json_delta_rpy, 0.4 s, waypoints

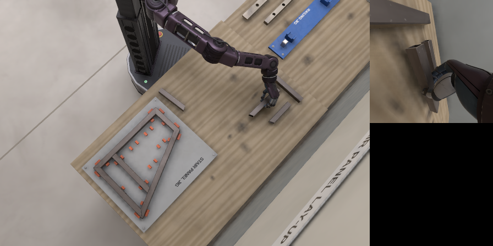R 638 -381 887, -28 -53 -80, 88 -47 0, 20, tips 15 23 104, 17 56 106, 4 56 105, -11 51 102, -23 52 92. Base. Camera 378 -928 2347, -6 24 -97, 97 24 0

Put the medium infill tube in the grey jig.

{"arm": {"position": {"x": 0.5, "y": 0.8, "z": 37.9}, "rotation": {"roll": 0.0, "pitch": 0.0, "yaw": -0.1}, "grip": 0.06, "thumb": {"thumb_x": -1.0, "thumb_y": 18.0, "thumb_z": -6.0}, "index": {"index_x": 0.1, "index_y": -10.6, "index_z": -2.9}, "middle": {"middle_x": 0.2, "middle_y": -4.3, "middle_z": -1.6}, "ring": {"ring_x": 0.3, "ring_y": -2.1, "ring_z": -0.7}, "little": {"little_x": -0.1, "little_y": -0.1, "little_z": 0.0}}, "base": {"forward": -0.1, "left": 0.0, "turn_left": 0.0}}
